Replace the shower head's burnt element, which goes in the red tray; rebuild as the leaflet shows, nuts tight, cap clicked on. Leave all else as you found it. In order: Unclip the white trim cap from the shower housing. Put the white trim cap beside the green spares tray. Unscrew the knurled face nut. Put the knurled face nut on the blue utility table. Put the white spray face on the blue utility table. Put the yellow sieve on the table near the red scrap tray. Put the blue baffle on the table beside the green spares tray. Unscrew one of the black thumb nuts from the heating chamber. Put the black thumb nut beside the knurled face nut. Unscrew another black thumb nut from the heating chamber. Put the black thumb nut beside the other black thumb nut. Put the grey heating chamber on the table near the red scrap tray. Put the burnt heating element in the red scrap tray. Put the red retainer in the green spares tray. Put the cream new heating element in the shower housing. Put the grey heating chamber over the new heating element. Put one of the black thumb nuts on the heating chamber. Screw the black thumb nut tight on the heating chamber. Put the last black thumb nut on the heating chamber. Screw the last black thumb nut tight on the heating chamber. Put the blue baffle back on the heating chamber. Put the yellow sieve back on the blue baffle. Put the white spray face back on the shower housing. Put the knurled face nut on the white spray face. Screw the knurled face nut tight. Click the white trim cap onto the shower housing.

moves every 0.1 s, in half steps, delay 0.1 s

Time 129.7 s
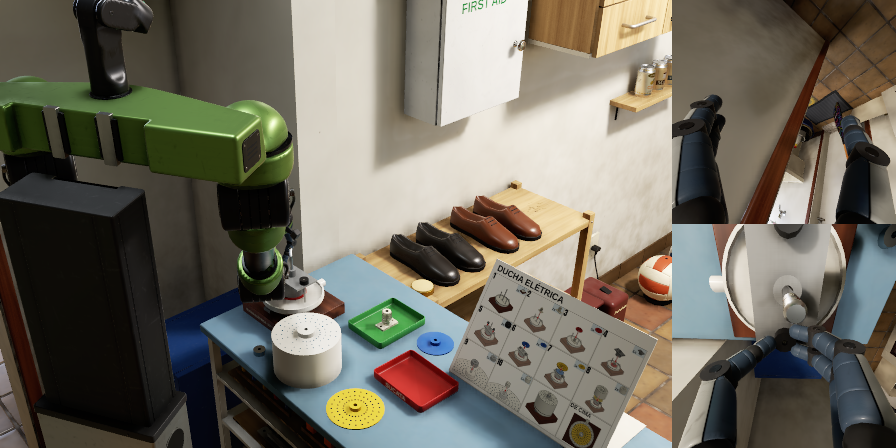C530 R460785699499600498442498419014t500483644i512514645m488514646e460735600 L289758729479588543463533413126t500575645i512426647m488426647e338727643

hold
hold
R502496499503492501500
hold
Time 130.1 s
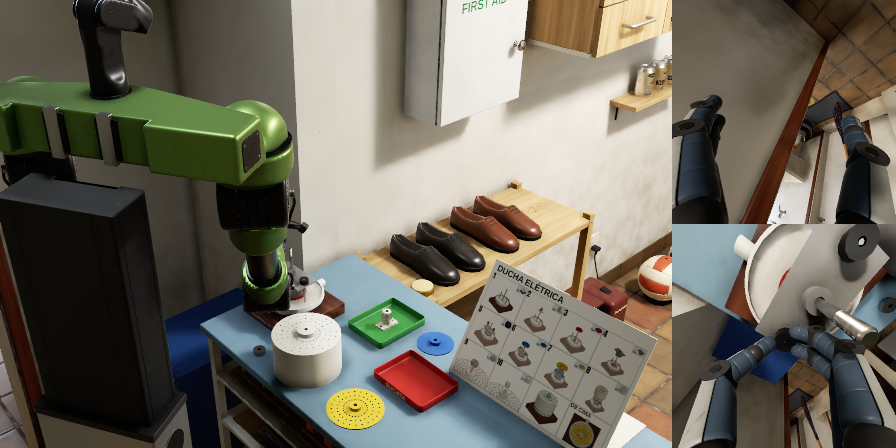C530 R460785699500600499484499401014t500483644i512514646m488514646e463738596 L289758729479588543463533413126t500575645i512426647m488426647e338727643

hold
R502496496500510500500t500508497i500494498m500494497
R502496496500528500500t500502499i500498499m500498499
R502496496500566500500t500499500i500501500m500501500
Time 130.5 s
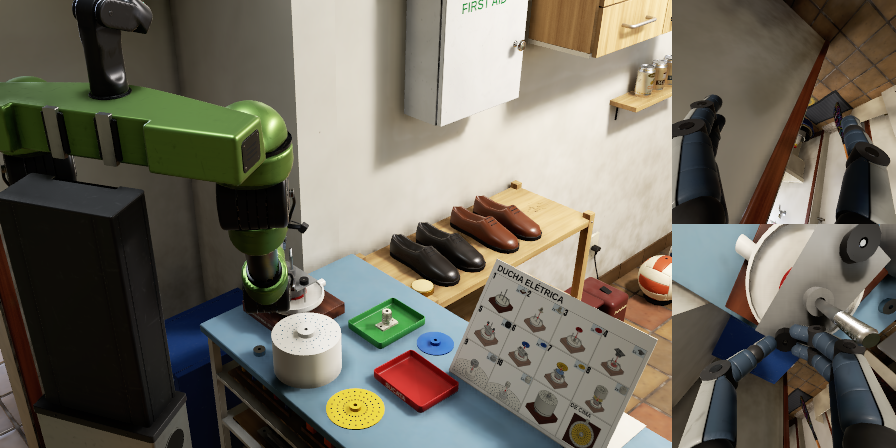C530 R460785699500600500483500401015t500483644i512515646m488515646e463738596 L289758729479588543463533413126t500575645i512426647m488426647e338727643

R502498496500604500500t500498500i500502500m500502500
R502498496500632500500t500497500i500504500m500503500
R502498496502646499500t500497500i500504500m500503500
R503498498501652497500
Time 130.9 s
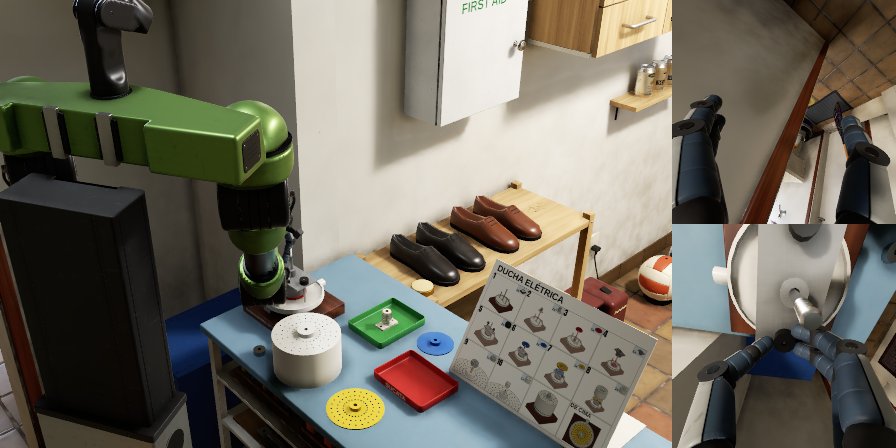C530 R460785699499600499436498423021t500480644i512517646m488517646e460736599 L289758729479588543463533413126t500575645i512426647m488426647e338727643

R503496498501652497500
R503496498500652496500i500503500m500503500
R502496496498646497500t500502501i500498501m500497500
R504494495498616497500i500497501
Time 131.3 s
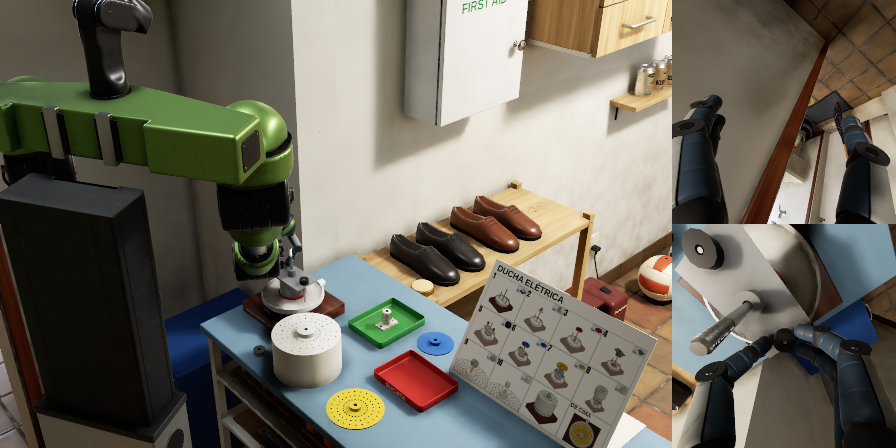C530 R460785699499600500400499495025t500478644i512520646m488520646e457727610 L289758729479588543463533413126t500575645i512426647m488426647e338727643

R504494495499576498500t500503501
R503494493499522498500t500504500i500496500m500497500
R502496496500474500500t500502499i500498499m500499500
R501498497500424500500t500506498i500494498m500496499
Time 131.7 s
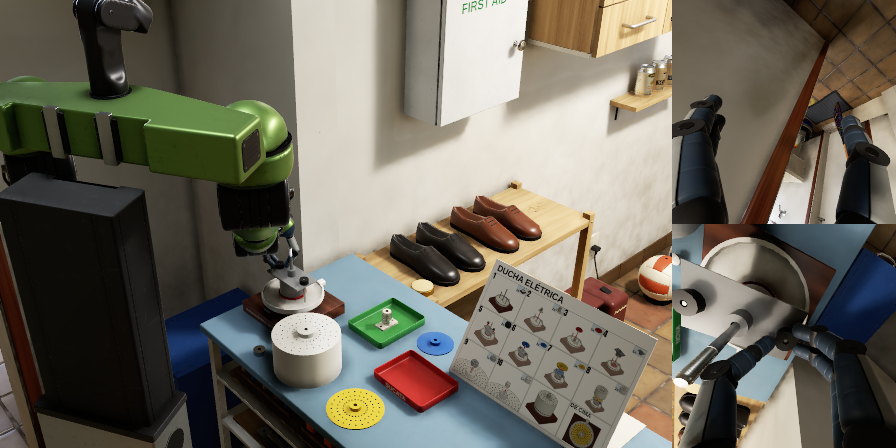C530 R460785699500600500406500533018t500482645i512517647m488517646e456717620 L289758729479588543463533413126t500575645i512426647m488426647e338727643

R501498497501388502500t500510496i500491497m500492497
R501498497500364500500i500492497
R502498496502354499500t500510496i500492497
R501498497502348499500t500512495i500491496m500492497
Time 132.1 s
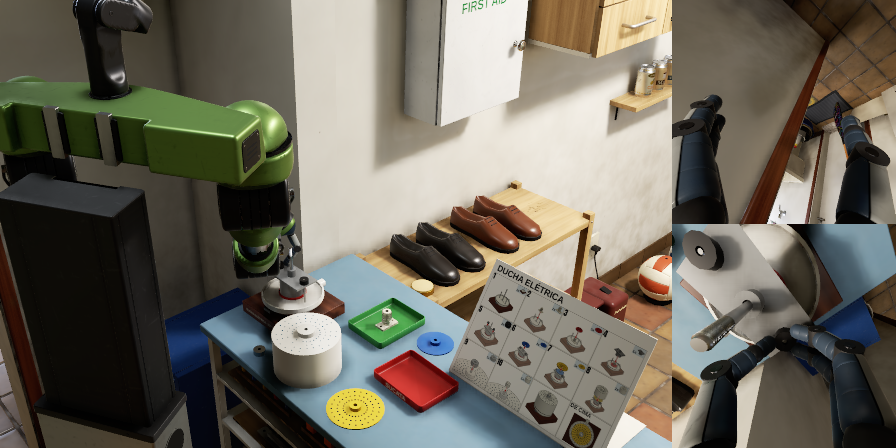C530 R460785699499600499403499477015t500483644i512515646m488514646e456726611 L289758729479588543463533413126t500575645i512426647m488426647e338727643

R501498497503346501500t500513495m500491497
R501496497503346501500i500491497
R501496497504356500500t500510497i500493498m500493498
Rt500503499i500498499m500498499
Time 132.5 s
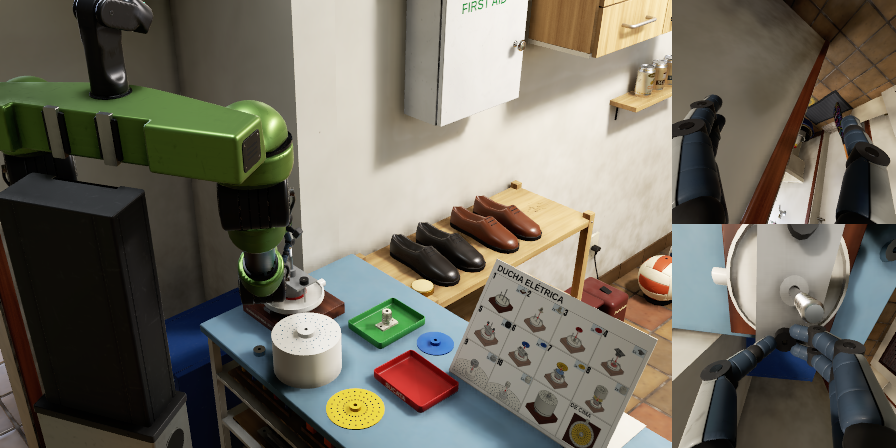C530 R460785699499600497451497413014t500483644i512515646m488514646e460735600 L289758729479588543463533413126t500575645i512426647m488426647e338727643

R502496496504466500500t500499500i500501500m500501500
R502498496503540501500t500498500i500502500m500502500
R502498496501596502500t500497500i500503500m500503500
R503498498501630502500t500497500i500504500m500504500
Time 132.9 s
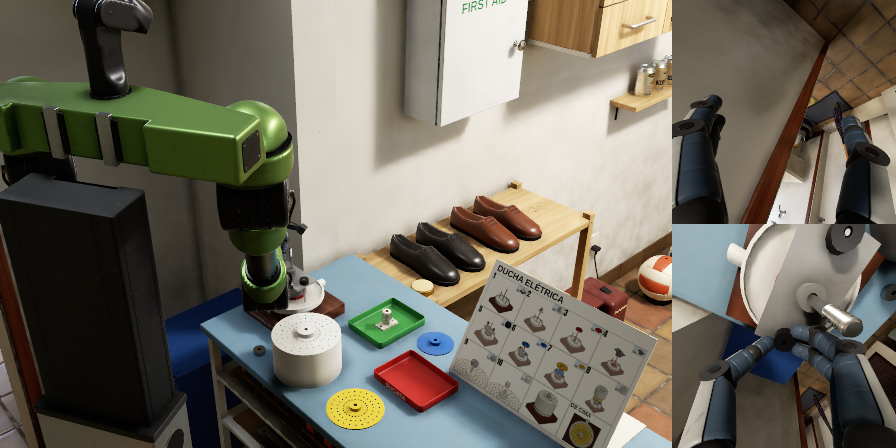C530 R460785699500600499466499406018t500481645i512516646m488516646e462737597 L289758729479588543463533413126t500575645i512426647m488426647e338727643

R503498498502644499500i500503500
R503498498501650497500
R503496498501652497500i500502500m500502500
R503496498500652496500i500502500m500502500
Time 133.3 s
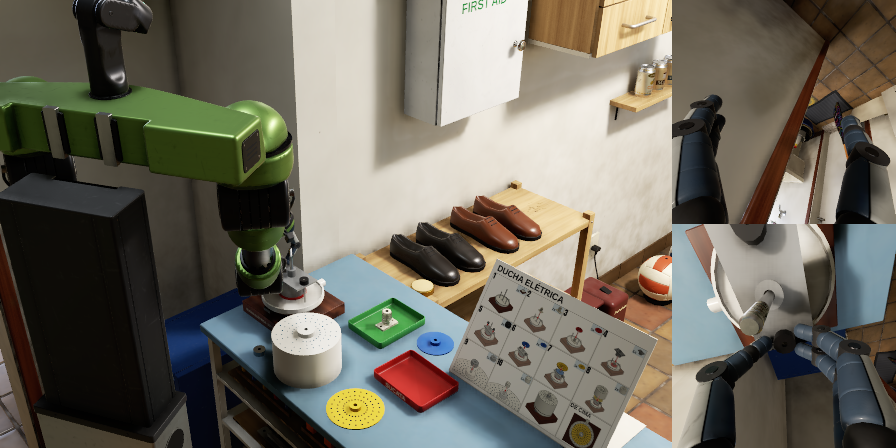C530 R460785699498600499411498455024t500478645i512519646m488519646e458732604 L289758729479588543463533413126t500575645i512426647m488426647e338727643

R502494496500646496500t500503501i500497501m500497501
R504494495500616496500
R504494495498576497500t500504500
R504496495499522498500t500501500i500499500m500499500
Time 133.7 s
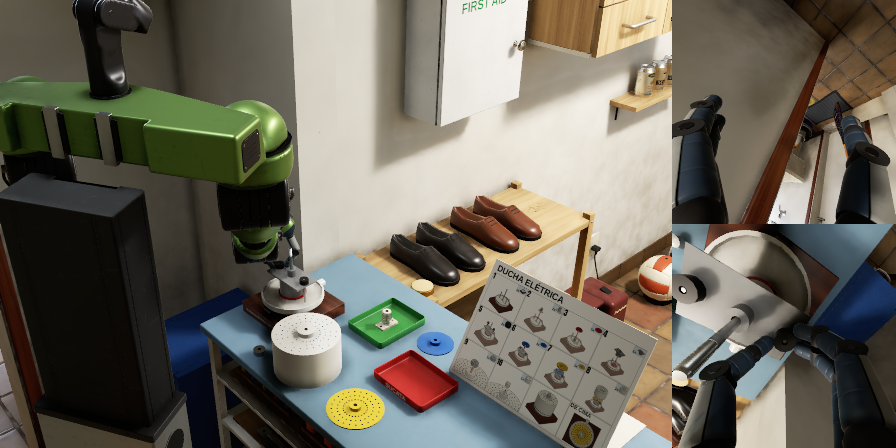C530 R460785699500600500404500527020t500480646i512518647m488518647e456720617 L289758729479588543463533413126t500575645i512426647m488426647e338727643

R502496496500474500500t500506498i500495498m500496498
R501498497501424502500t500510497i500492497m500492497
R501498497501388502500t500507498i500493498m500494498
R501498497500364500500t500508497i500493498m500494498
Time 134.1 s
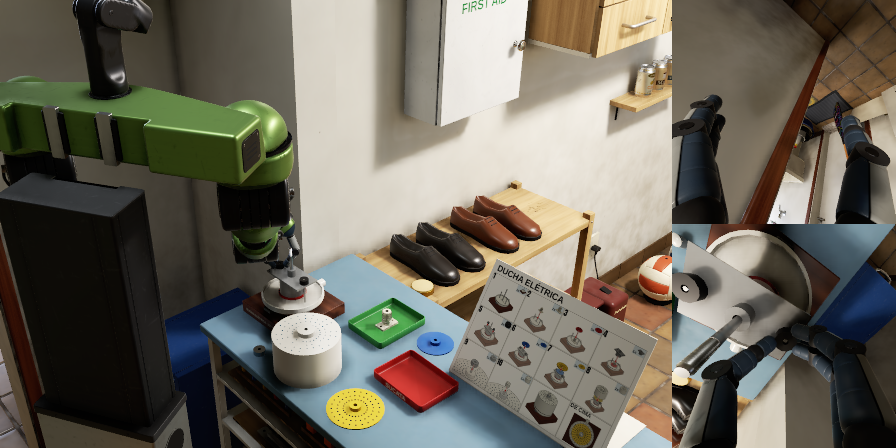C530 R460785699499600500401499513015t500483645i512516646m488515646e456720617 L289758729479588543463533413126t500575645i512426647m488426647e338727643

R501496497502352499500t500509497i500493498m500494498
R501498497502348499500t500511496i500492497m500492498
R501498497502348499500t500512495i500491497m500491497
R501498497503348501500t500514494i500490496
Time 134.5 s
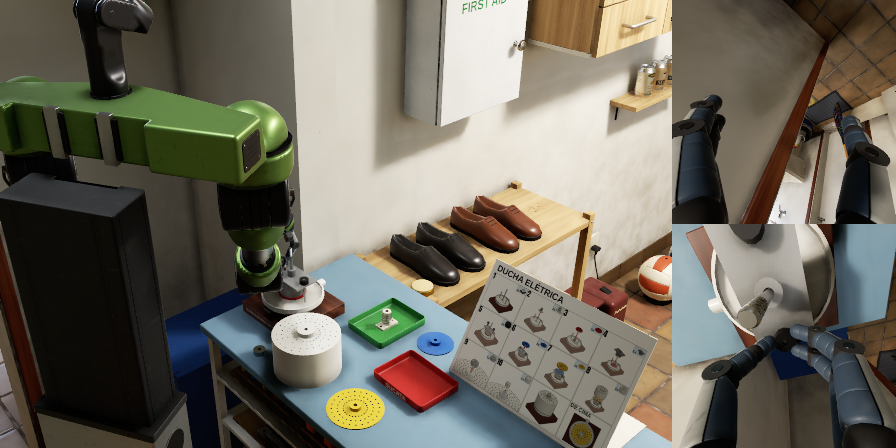C530 R460785699499600498420498440014t500483645i512515646m488514646e458731605 L289758729479588543463533413126t500575645i512426647m488426647e338727643

R501496497504354500500i500489496m500490496
R501496497506392501500i500490496
Rt500514494
hold
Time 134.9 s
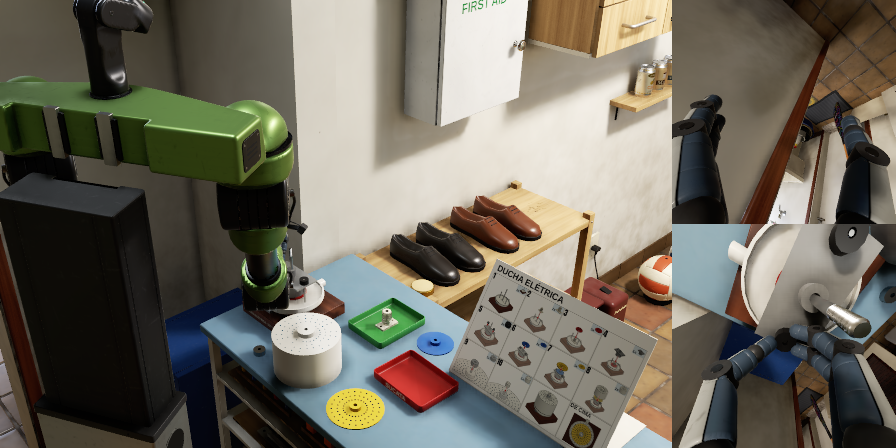C530 R460785700500600499479499402014t500484645i512515646m488514646e462737597 L289758729479588543463533413126t500575645i512426647m488426647e338727643

R501496497503490501500
hold
hold
hold
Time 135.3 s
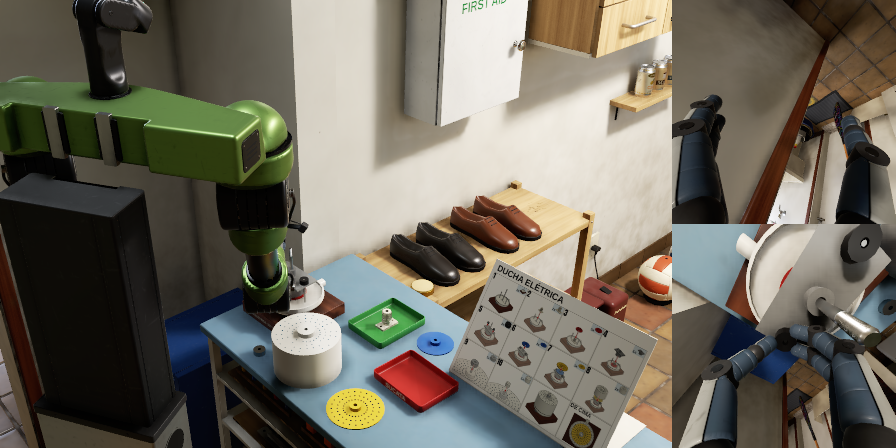C530 R460785700500600500486500401014t500484644i512515646m488514646e463738596 L289758729479588543463533413126t500575645i512426647m488426647e338727643

R502496496500512500500t500511496i500492497m500493497
R502496496500530500500t500504499i500497499m500497499
R502498496500568500500t500499500i500501500m500501500
R504498495500604500500t500498500i500502500m500502500
R504498495500632500500t500497500i500504500m500503500
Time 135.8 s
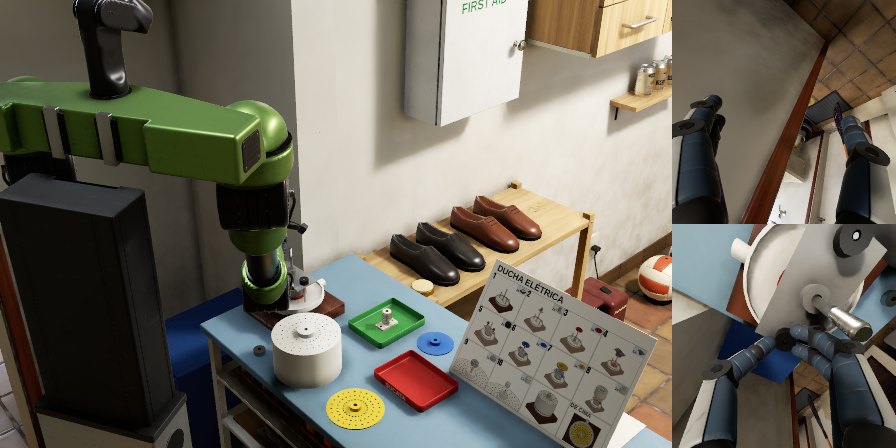C530 R460785699500600500473500404016t500483645i512515646m488515646e462738596 L289758729479588543463533413126t500575645i512426647m488426647e338727643

R503498498499644498500t500497500i500505500m500504500
R503498498501650497500t500497499
R502496499501652497500
R502496496501652497500t500499500i500502500m500503500
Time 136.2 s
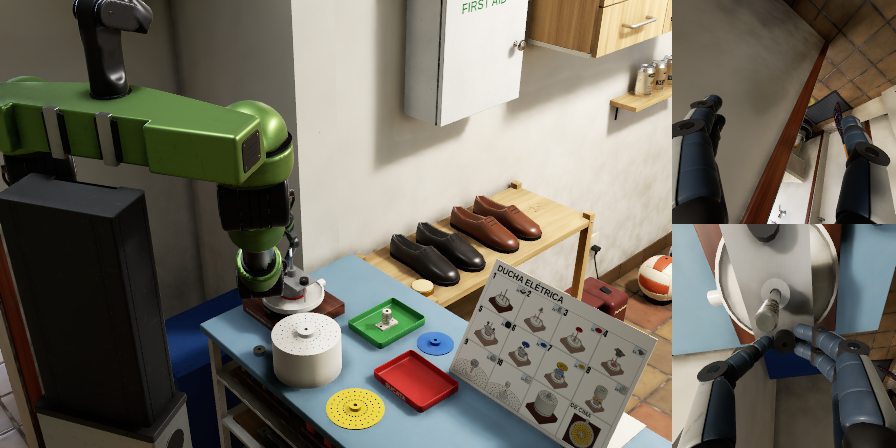C530 R460785699499600499416498446023t500479645i512520646m488519646e458732604 L289758729479588543463533413126t500575645i512426647m488426647e338727643

R502494496501646497500t500502501i500496500m500497500
R504494495498616497500m500496500
R504494495498576497500t500503500
R504496495499522498500t500504500i500497500m500497500
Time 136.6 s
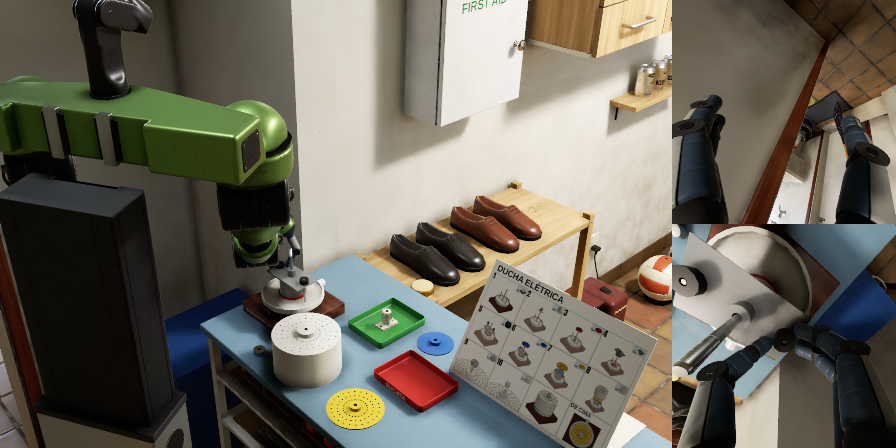C530 R460785699499600500402499521022t500479645i512518646m488518646e456720617 L289758729479588543463533413126t500575645i512426647m488426647e338727643

R502498496500474500500t500502500i500499500m500499500
R502498496500424500500t500506498i500495498m500496498
R501498497500388500500t500510496i500491497m500492497
R501498497500364500500i500492497
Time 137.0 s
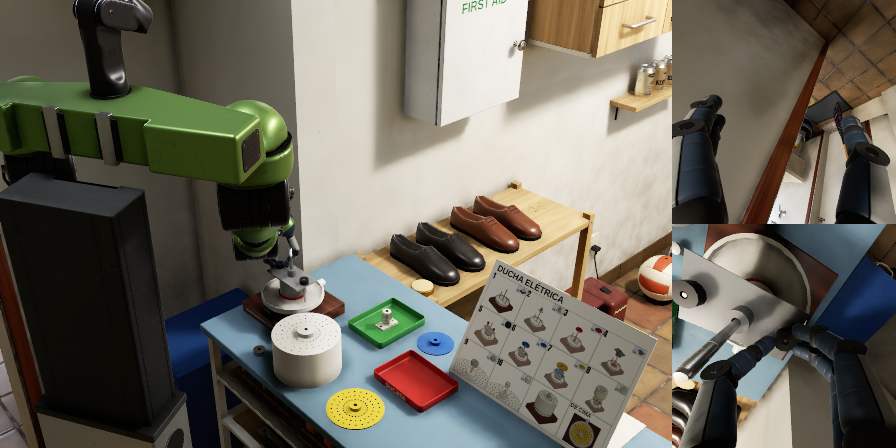C530 R460785699500600500402500520018t500482645i512517646m488516646e456720617 L289758729479588543463533413126t500575645i512426647m488426647e338727643

R501498497500352500500t500510496i500492497
R501496497502348499500t500511495i500492497m500492497
R501496497503346501500t500513495i500491497m500491497
R501496497504348500500
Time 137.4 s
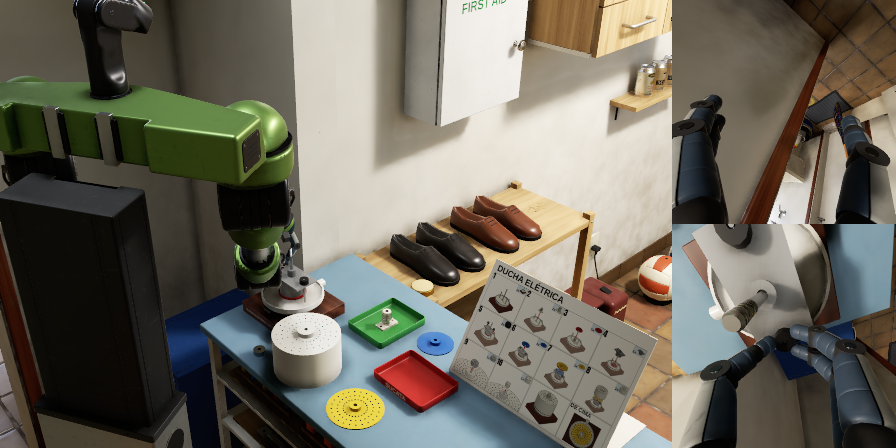C530 R460785699499600498414498448015t500483644i512515646m488514645e458731605 L289758729479588543463533413126t500575645i512426647m488426647e338727643

R501496497504356500500t500510497i500493498m500493498
Rt500503499i500498499m500498499
R503496498504466500500t500499500i500501500m500501500
R503496498503540501500t500498500i500503500m500503500
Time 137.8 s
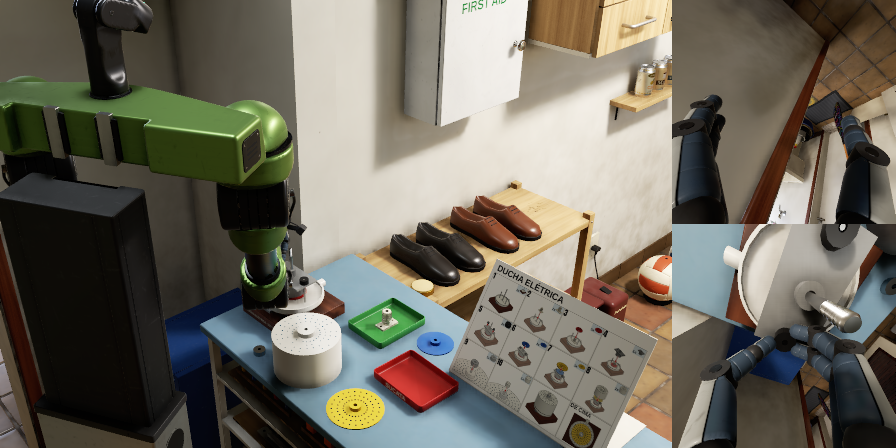C530 R460785699500600498473498404015t500483644i512515646m488514646e462737597 L289758729479588543463533413126t500575645i512426647m488426647e338727643

R503498498501594502500t500497500i500504500m500504500
R502498496501628502500
R503498498502644499500
R503496498501650497500
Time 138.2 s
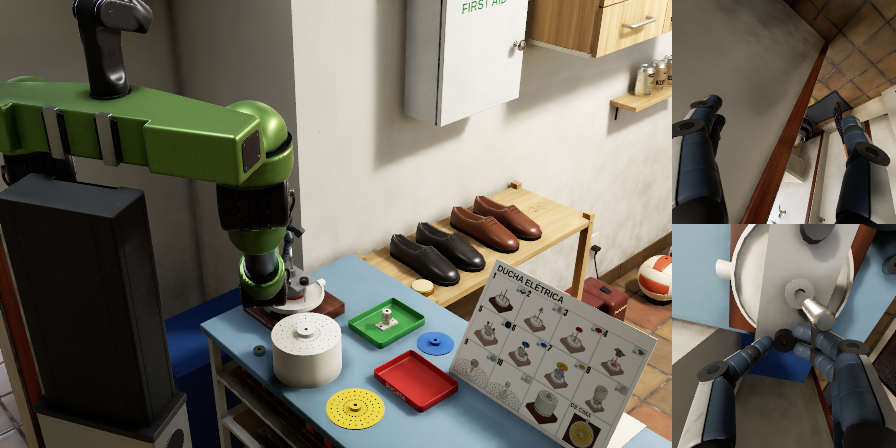C530 R460785699499600499443498418022t500479645i512518646m488518646e460736599 L289758729479588543463533413126t500575645i512426647m488426647e338727643

R503496498501652497500
R502494496501654497500t500499500i500502500m500503500
R502496496500648496500t500502501i500497501m500498501
R504494495498616497500t500503501m500497501
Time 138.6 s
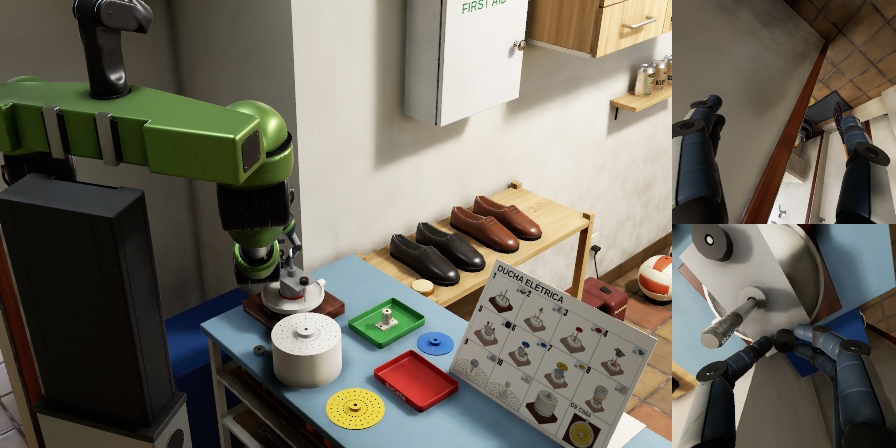C530 R460785699498600500401498485023t500479645i512520646m488519646e457727610 L289758729479588543463533413126t500575645i512426647m488426647e338727643

R504494495498576497500
R504496495499522498500t500501500i500499500m500499500
R502496496500474500500t500505498i500495498m500496498
R501498497500424500500t500511496i500491497m500492497
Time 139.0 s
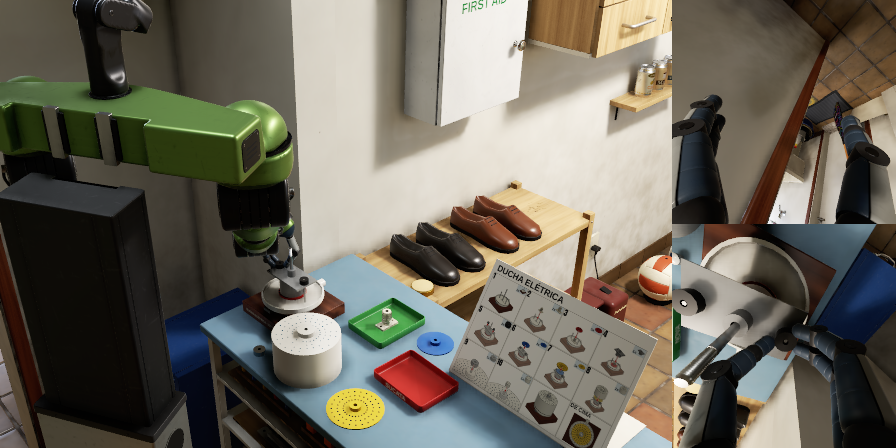C530 R460785699500600500406500534019t500481646i512517647m488517647e456717620 L289758729479588543463533413126t500575645i512426647m488426647e338727643

R501498497500386500500t500512496i500489497m500491497
R501498497500364500500t500510496i500491497
R501496497502352499500t500511496i500491497
R501496497502348499500t500513495i500490496m500491497
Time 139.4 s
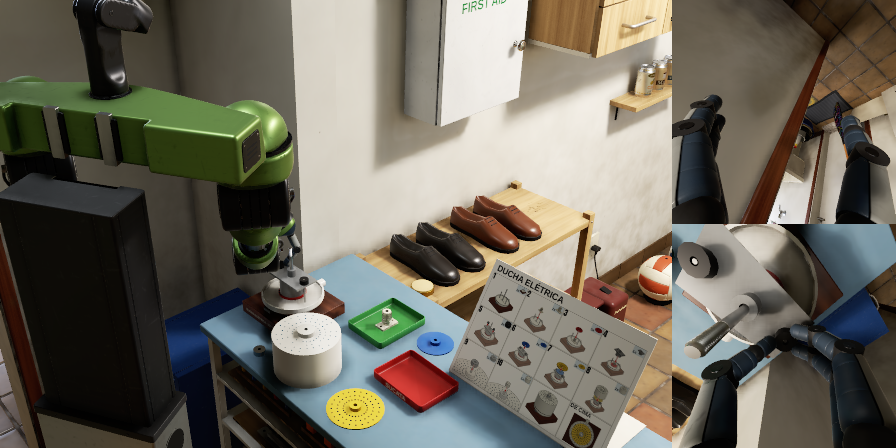C530 R460785699499600499401499486014t500483645i512515646m488515646e456726611 L289758729479588543463533413126t500575645i512426647m488426647e338727643

R501496497503348501500t500514494i500489496m500490497
R501496497503348501500
R501496497504354500500
R501496497506392501500
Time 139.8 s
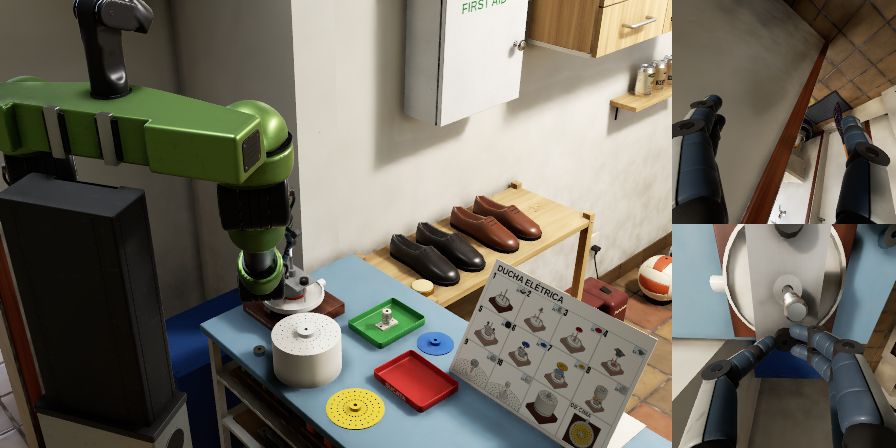C530 R460785699499600498442498419014t500483645i512514646m488514646e460735600 L289758729479588543463533413126t500575645i512426647m488426647e338727643

hold
hold
hold
hold
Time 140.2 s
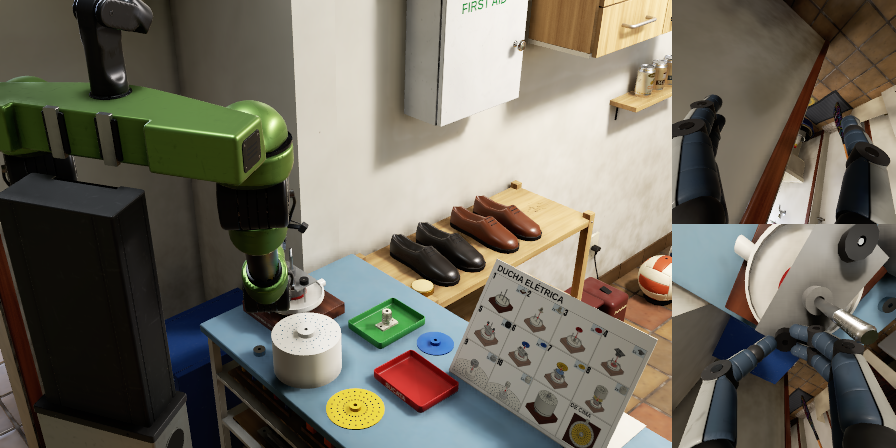C530 R460785699500600499484499401014t500484644i512515646m488514646e463738596 L289758729479588543463533413126t500575645i512426647m488426647e338727643

hold
R503496498500510500500t500511496i500492497m500493497
R502496496500528500500t500504499i500497499m500497499
R502498496500566500500t500499500i500501500m500501500
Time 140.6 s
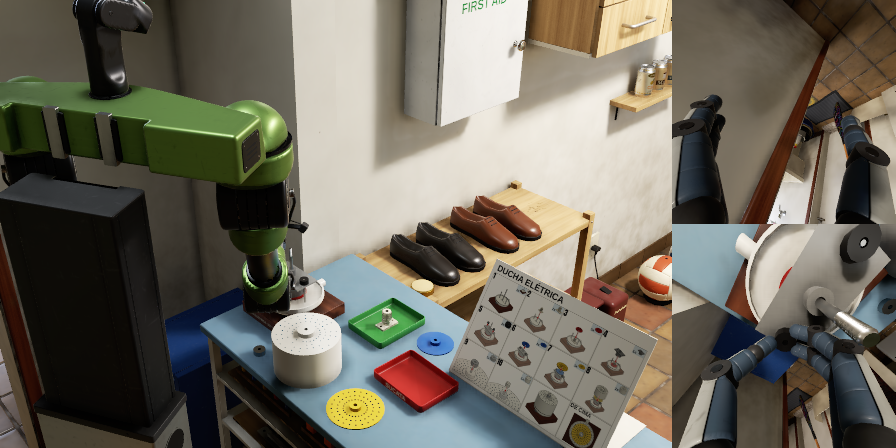C530 R460785699500600499484499401014t500484644i512515646m488514646e463738596 L289758729479588543463533413126t500575645i512426647m488426647e338727643

R504498495500604500500t500498500i500502500m500502500
R504498495499632498500t500497500i500504500m500503500
R503498498501646497500t500496500i500505500m500504500
R502498499501650497500t500495500i500506500m500506500
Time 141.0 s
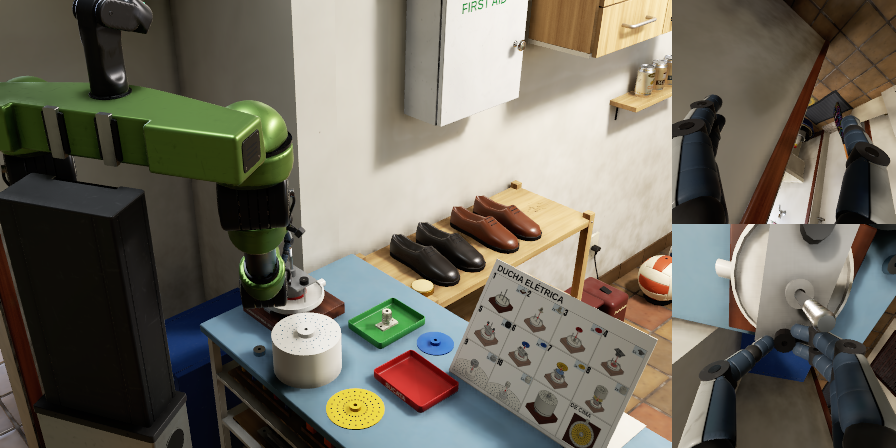C530 R460785699499600499443498418019t500480645i512516646m488517646e460736599 L289758729479588543463533413126t500575645i512426647m488426647e338727643

R502496499501652497500
R502496496501652497500t500499500
R504494495500648496500t500504500i500496500m500496500
R504494495498616497500
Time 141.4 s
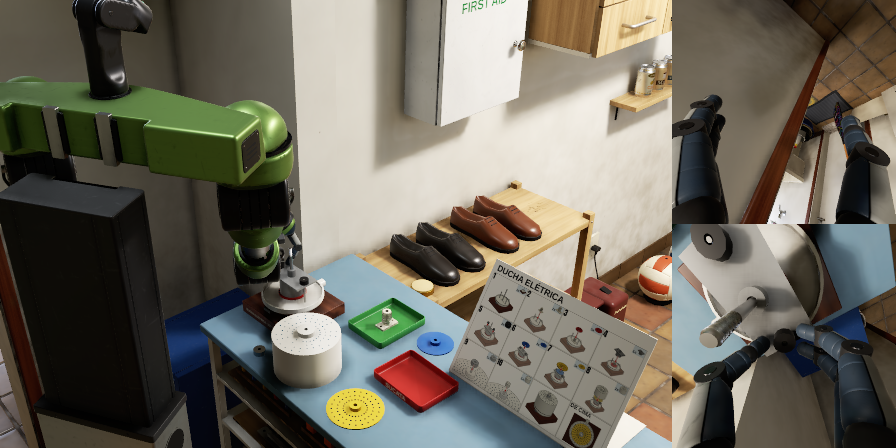C530 R460785699498600500401498485029t500476645i512522646m488522646e457727610 L289758729479588543463533413126t500575645i512426647m488426647e338727643

R504494495498576497500
R504496495499522498500t500504500i500496500m500496500
R502496496500474500500t500504500i500497500m500497500
R501498497500424500500t500501500i500498500m500499500
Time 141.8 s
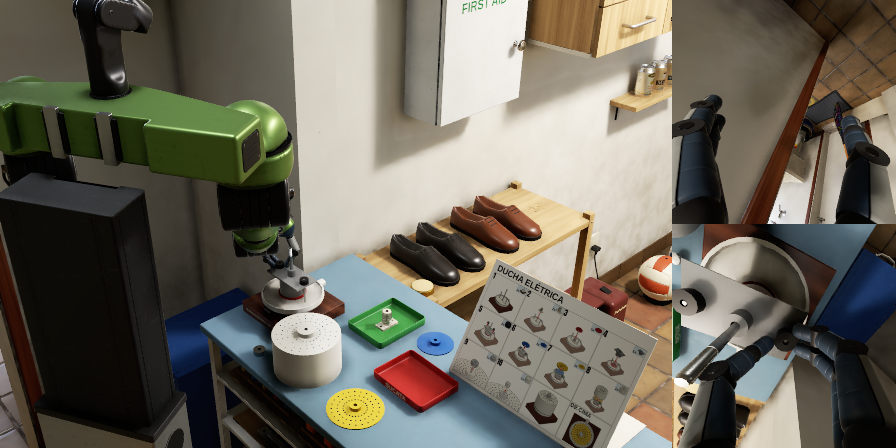C530 R460785699500600500406500534020t500480645i512518647m488517646e456717620 L289758729479588543463533413126t500575645i512426647m488426647e338727643

R501498497500386500500t500505498i500495498m500496498
R501498497500364500500t500509496i500492497m500493497
R502498496502352499500t500511495i500492497m500492497
R501498497502350499500t500512495i500492497m500492497
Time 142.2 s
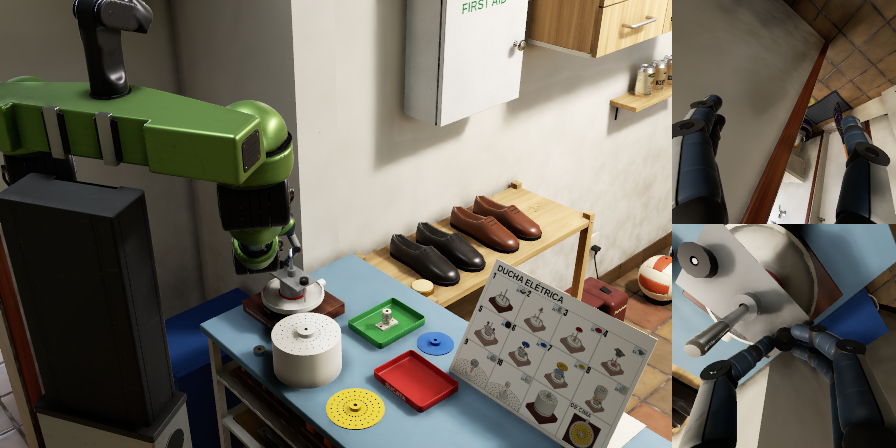C530 R460785699499600499401499486016t500482645i512516646m488515646e456726611 L289758729479588543463533413126t500575645i512426647m488426647e338727643

R501496497503348501500t500513495i500491497m500491497
R501496497503348501500
R501496497504356500500t500510496i500493497m500493497
Rt500503499i500498499m500498499
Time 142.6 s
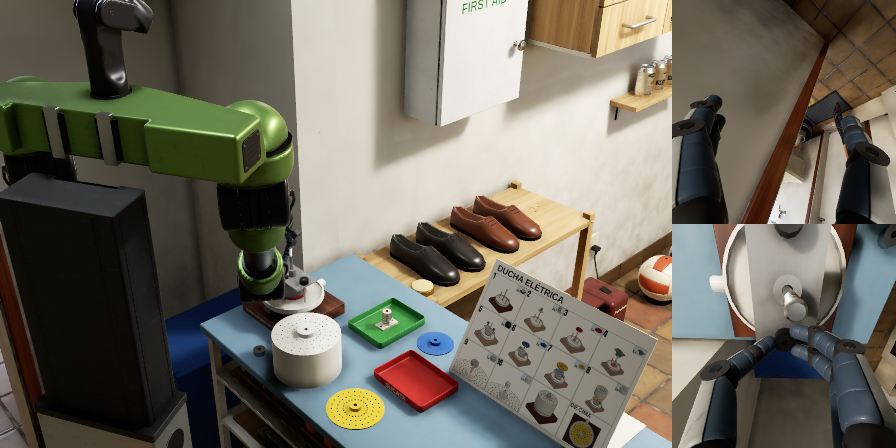C530 R460785699499600498442498419014t500483644i512515646m488514646e460735600 L289758729479588543463533413126t500575645i512426647m488426647e338727643

R503496498504466500500t500499500i500501500m500501500
R502496496503540501500t500498500i500503500m500503500
R502498496501596502500t500497500i500504500m500503500
R502498496501630502500m500503500
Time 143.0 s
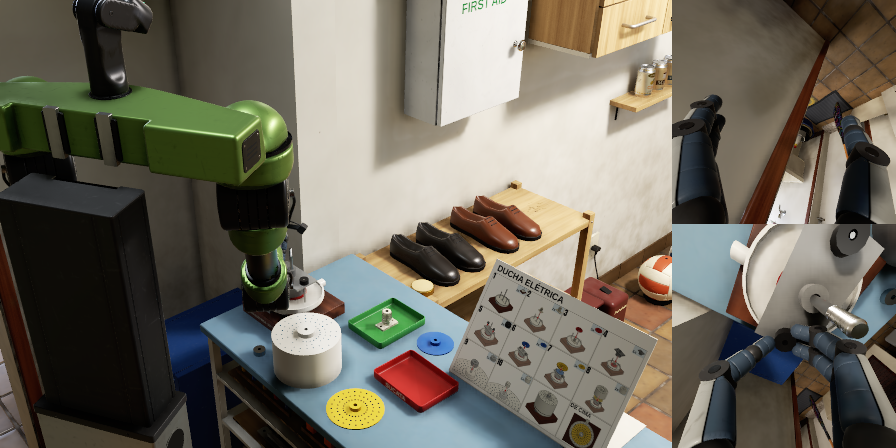C530 R460785699501600499472499404018t500481644i512516646m488516646e462737597 L289758729479588543463533413126t500575645i512426647m488426647e338727643

R503498498502644499500t500498500
R503496498501650497500
R503496498501652497500
R503494498501652497500i500502500m500503500
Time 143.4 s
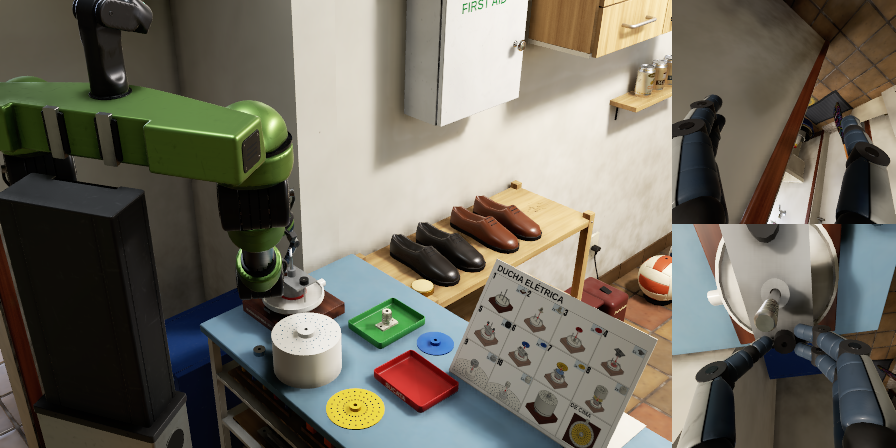C530 R460785699499600499416498446024t500479644i512519646m488519646e458732604 L289758729479588543463533413126t500575645i512426647m488426647e338727643

R502496496500646496500t500502501i500497501m500498501
R504494495498616497500t500503501m500497501
R504494495498576497500
R504496495499522498500t500504500i500497500m500496500
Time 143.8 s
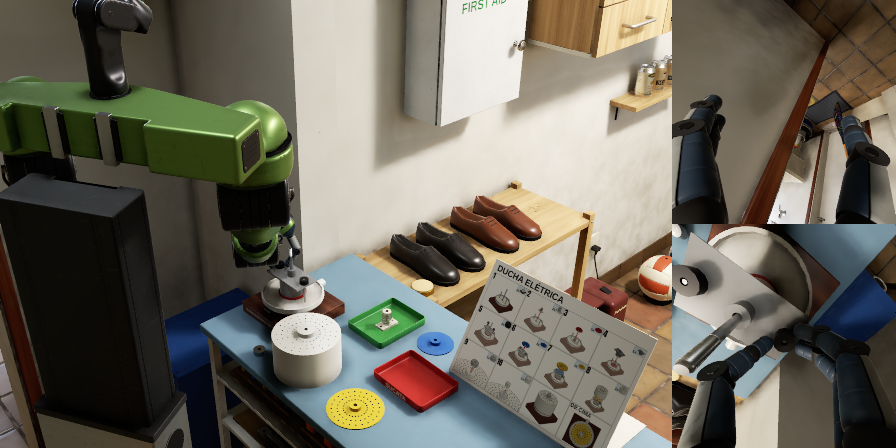C530 R460785699499600500402499521022t500480645i512518647m488519647e456720617 L289758729479588543463533413126t500575645i512426647m488426647e338727643

R502496496500474500500t500504499i500496499m500497499
R501498497501424502500t500508497i500492497m500493497
R501498497501388502500t500510496i500490497m500492497
R501498497500364500500i500491497
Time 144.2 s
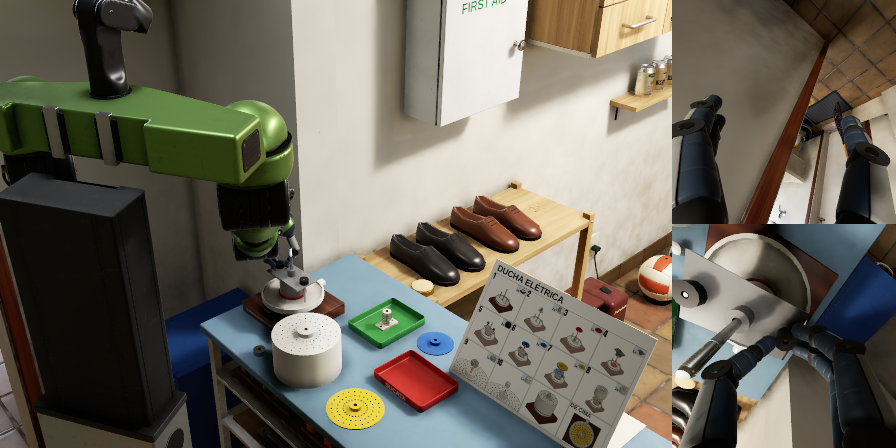C530 R460785699500600500402500520016t500483645i512516647m488516646e456720617 L289758729479588543463533413126t500575645i512426647m488426647e338727643

R501496497502352499500t500511496i500491497m500492498
R501496497502348499500t500512495i500490496m500491497
R501496497502348499500t500514494i500489496m500490496
R501498497504348500500m500491496
